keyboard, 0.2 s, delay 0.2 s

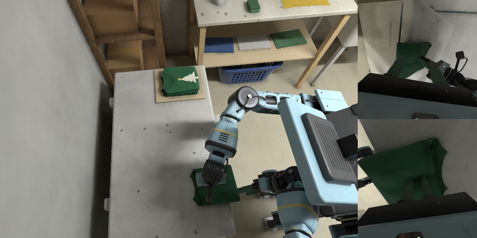R 104 1068 252, 1 100 0, -100 1 -10, 20. L 235 998 208, -74 67 -6, -67 -74 -6, 62. Base. Camera 1940, -2 88 48, 100 3 0

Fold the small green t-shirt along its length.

L> f15 w8 j1 z7
